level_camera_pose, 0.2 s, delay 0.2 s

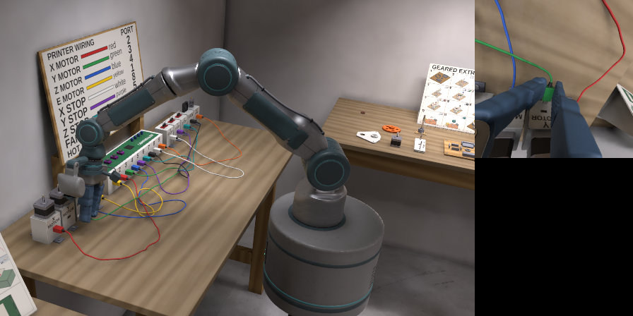R -370 809 1233, -8 97 -22, -29 -23 -93, 14. Base. Camera 1701, 3 43 90, 100 -7 0
R407702558492597478471477407014 B500500500

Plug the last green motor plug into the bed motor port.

R403703558492597478468477408006
